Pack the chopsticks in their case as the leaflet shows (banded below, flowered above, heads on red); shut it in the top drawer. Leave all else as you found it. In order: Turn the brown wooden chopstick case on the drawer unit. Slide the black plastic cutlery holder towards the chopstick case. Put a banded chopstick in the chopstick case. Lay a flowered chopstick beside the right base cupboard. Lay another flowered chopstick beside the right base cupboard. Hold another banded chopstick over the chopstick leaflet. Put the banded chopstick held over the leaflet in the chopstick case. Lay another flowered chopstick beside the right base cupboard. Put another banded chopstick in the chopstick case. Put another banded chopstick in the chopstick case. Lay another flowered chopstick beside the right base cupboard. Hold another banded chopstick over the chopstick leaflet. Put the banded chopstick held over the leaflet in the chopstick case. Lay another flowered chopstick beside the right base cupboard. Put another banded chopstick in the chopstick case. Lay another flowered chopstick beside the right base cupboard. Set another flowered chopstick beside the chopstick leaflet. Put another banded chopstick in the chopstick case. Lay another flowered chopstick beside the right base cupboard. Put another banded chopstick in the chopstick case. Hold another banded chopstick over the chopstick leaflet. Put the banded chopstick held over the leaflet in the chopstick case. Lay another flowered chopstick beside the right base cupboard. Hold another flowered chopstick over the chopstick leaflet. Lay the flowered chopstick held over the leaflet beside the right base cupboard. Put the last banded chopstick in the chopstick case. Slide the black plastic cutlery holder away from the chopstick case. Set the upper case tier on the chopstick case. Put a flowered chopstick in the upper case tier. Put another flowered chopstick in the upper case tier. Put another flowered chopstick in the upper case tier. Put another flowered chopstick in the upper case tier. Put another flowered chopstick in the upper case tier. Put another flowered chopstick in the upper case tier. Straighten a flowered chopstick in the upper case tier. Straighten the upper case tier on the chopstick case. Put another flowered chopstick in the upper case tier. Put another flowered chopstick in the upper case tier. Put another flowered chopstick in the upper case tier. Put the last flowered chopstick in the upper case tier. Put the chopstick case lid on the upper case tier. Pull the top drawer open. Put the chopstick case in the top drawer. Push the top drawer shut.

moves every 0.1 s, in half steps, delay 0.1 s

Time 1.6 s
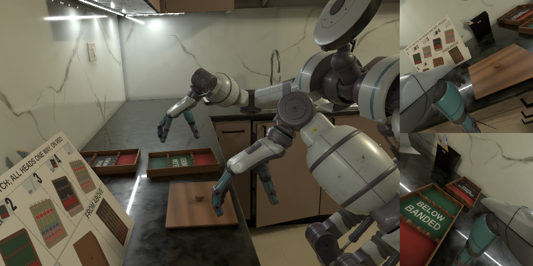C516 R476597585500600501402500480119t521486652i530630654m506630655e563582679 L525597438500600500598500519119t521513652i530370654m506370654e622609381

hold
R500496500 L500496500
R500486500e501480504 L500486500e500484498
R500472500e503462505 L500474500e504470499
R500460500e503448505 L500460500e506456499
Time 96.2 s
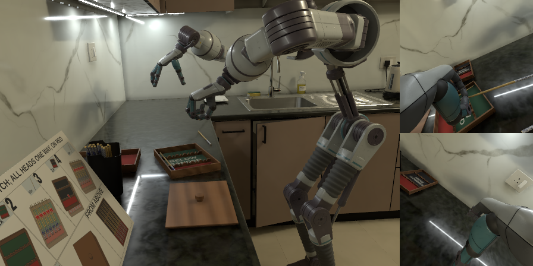C516 R460553674501600501402501482119t521486652i530630654m506630655e551531768 L496581583484598507596514523000t524451633i528434635m509445581e556496477

L500564588506498487500e431544574
L500566588505496489500e436550577
L498566584505496489500e442552579
L497568579504496491500e451556576
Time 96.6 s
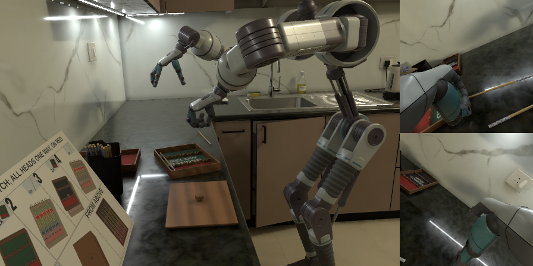C516 R460553674500600501402501482119t521486652i530630654m506630655e551531768 L497594601493599511597505526000t524451633i528434635m509445581e541506493

L497570553503498492500e471552553
L499568523e489546528
L501554503e499534509
L502534497e503522502
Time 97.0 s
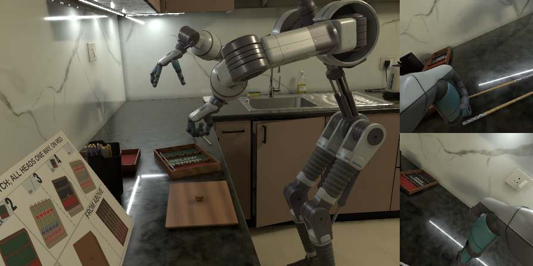C516 R460553674500600501402500482119t521486652i530630654m506630655e551531768 L496609613498599512596498527000t524451633i528434635m509445581e534516505

L499516497e503510499
L500514500e502510501
Le500508500
L498502499
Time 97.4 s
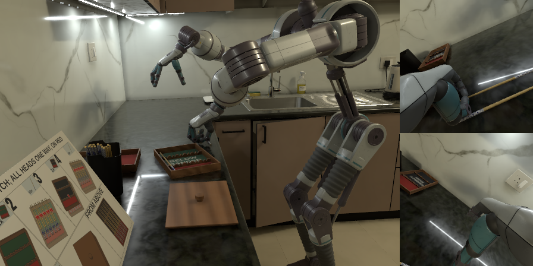C516 R460553674500600501402501482119t521486652i530630654m506630655e551531768 L497614613498599512596498527000t524451633i528434635m509445581e534520505

hold
hold
Li500503498
Lt500499500i500501500
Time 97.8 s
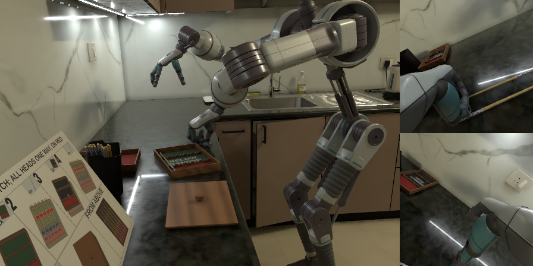C516 R460553674500600501402500482119t521486652i530630654m506630655e551531768 L496614613498599512596499527000t524451633i528434635m509445581e534520505

Lt500501500i500499500
hold
Lt500502500i500499500
Lt500503500i499496500m500501504
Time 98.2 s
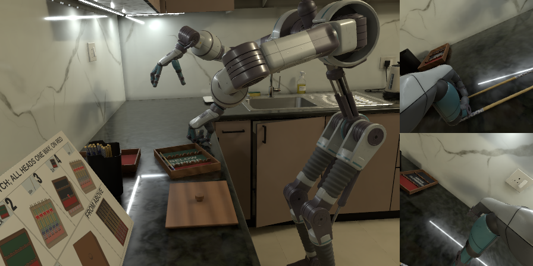C516 R460553674500600501402500482119t521486652i530630654m506630655e551531768 L496614613498599512596499527000t524451633i528433635m509445581e534520505

Lt500507500i499493500m500500507
Lt500505500i499493500m500500508
Lt500504500m500500506
Lm500501504
